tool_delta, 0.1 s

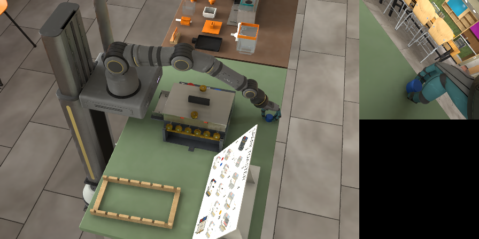R 356 1441 1209, 0 100 0, 100 0 -9, 28, tips 13 16 104, 18 58 105, 3 55 105. Base. Camera 1458, -2 77 64, 100 3 0

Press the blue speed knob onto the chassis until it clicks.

R500500500500500500484t500508499i500497500m501499500 B500500500
